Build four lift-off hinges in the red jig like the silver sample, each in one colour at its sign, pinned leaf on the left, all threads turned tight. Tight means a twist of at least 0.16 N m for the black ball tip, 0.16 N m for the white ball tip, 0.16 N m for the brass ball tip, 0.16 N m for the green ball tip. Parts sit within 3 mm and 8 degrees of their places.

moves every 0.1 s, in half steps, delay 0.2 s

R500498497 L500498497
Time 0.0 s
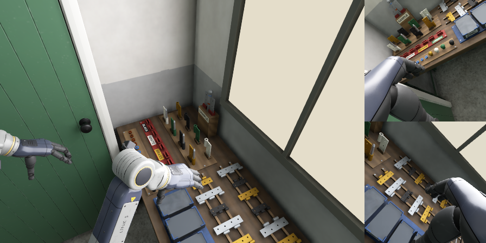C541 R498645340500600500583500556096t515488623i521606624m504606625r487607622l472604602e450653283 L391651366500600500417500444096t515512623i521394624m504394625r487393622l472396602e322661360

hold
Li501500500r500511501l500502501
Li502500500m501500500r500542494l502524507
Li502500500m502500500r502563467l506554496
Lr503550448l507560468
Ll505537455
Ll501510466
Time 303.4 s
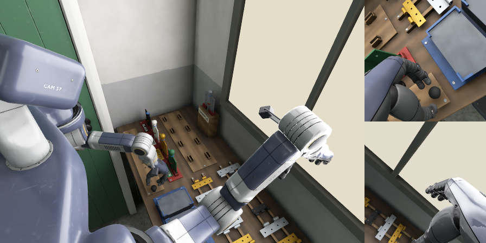C541 R580622344500600500584500554096t515488623i521606624m504606625r487607622l472604602e525638320 L472707387463591483416459464035t515478624i523428626m506428625r490460566l479461559e393659407

L497508498503498500500
L497518498
L498528496
L498534496
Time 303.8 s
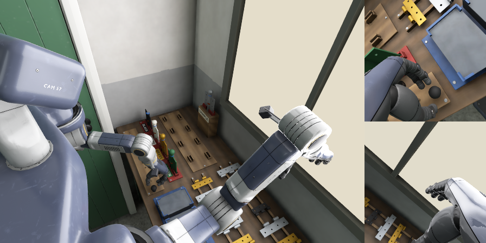C541 R580622344500600500584500554096t515488623i521606624m504606625r487607622l472604602e525638320 L471710387463591484417460462035t515478624i523428626m506428625r490460566l479461559e393659407

L497530498
L498522499
L498512499
hold
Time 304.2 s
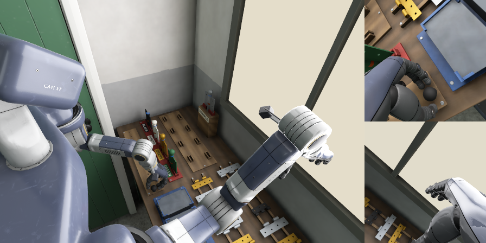C541 R580622344500600500584500554096t515488623i521606624m504606625r487607622l472604602e525638320 L471716387463591484417459462035t515478624i523428626m506428625r490460566l479461559e392659406

hold
L500498497t500496500i500505500m500504500
Li500506500m500505500
Lt500496500i500506500m500505500
Lt500497500i500506500m500505500
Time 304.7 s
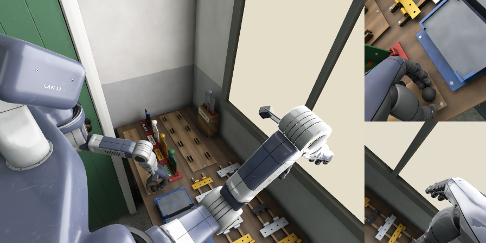C541 R580622344500600500584500554096t515488623i521606624m504606625r487607622l472604602e525638320 L471716387463591484417460462031t515476624i523431626m506430625r490460566l479461559e392659406

Lt500497500i500506500m500505500
Lt500497500m500505500
Lt500501500i500500499m500505500
Lt500498500i500504499m500501500
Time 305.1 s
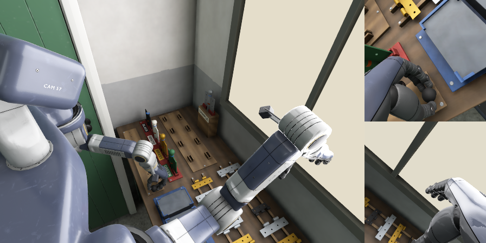C541 R580622344500600500584500554096t515488623i521606624m504606625r487607622l472604602e525638320 L471716387463591484417460462022t515473624i524437626m506436625r490460566l479461559e392659406

Lt501491498i499506498m500502498r500500499l500500499
Lt501487497i499507498m500503498r500500497l501500497
hold
Lm499504499r500500497l501499497
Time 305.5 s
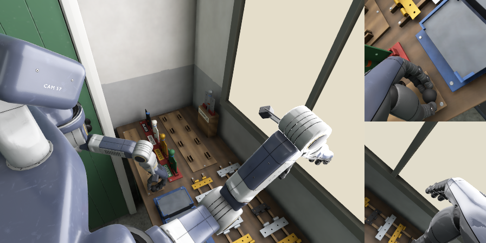C541 R580622344500600500584500554096t515488623i521606624m504606625r487607622l472604602e525638320 L471716387463591484417460463020t515473624i524438625m507438625r490460564l479461558e392659406

Li499507498r500500497
Ll500500498
Lt502488497r500500497l500500498
Lm500504498l500500498
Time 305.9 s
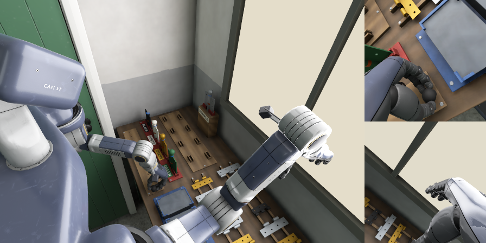C541 R580622344500600500584500554096t515488623i521606624m504606625r487607622l472604602e525638320 L471716387463591484417460463020t514473624i524438625m506438625r490460561l479460555e392659406

Li499508498r500499497l500499498
L498498499t502487497m500505498l500499498
L498488499r500499498
L498476499r500499499l500499499
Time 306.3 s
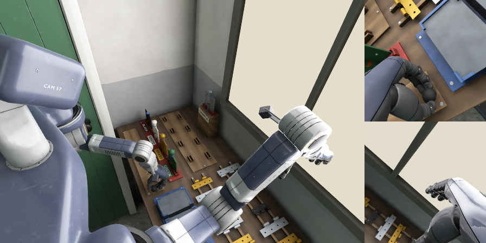C541 R580622344500600500584500554096t515488623i521606624m504606625r487607622l472604602e525638320 L471716387463591484417460462019t515473624i524439626m506438625r490459558l478459552e392659406

L498460499r500499499
L498448503500496500500
L491450528500482500500t502485496i498509497r500499499
L483458560500464500500
